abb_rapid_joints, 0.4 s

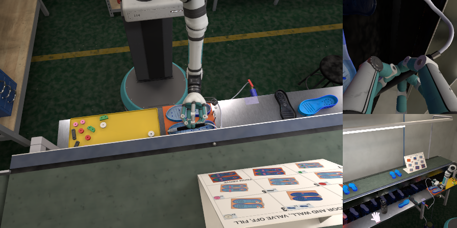R joints -25 63 111 36 -75 41, 680 131 133, 97 -18 -17, -1 -71 70, 16, tips 0 -10 139, 11 -9 141, 9 17 143, -8 18 144, -11 -10 141. Torso joints 764. Base. Camera 1037 -18 1035, -43 6 -90, 15 99 0
MoveAbsJ [-25.0,63.2,110.7,36.3,-75.5,40.9], vmax, fine, tool0;
g_MoveTo 16.2;
Set_thumb [0.0,-9.9,139.2];
Set_index [11.1,-9.4,141.0];
Set_middle [9.0,16.8,143.0];
Set_ring [-7.7,17.8,143.5];
Set_little [-11.2,-9.5,141.3];
Set_torso [763.7];
Set_base [0.0,0.0,0.0];

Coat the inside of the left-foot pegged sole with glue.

MoveAbsJ [-28.1,63.8,113.3,39.0,-78.1,42.8], vmax, fine, tool0;
g_MoveTo 1.3;
Set_thumb [0.0,-0.9,133.2];
Set_index [1.8,16.5,128.6];
Set_middle [6.2,-15.2,121.2];
Set_ring [-8.5,-16.1,122.4];
Set_little [-2.2,10.6,131.3];
Set_base [-0.1,0.1,0.0];
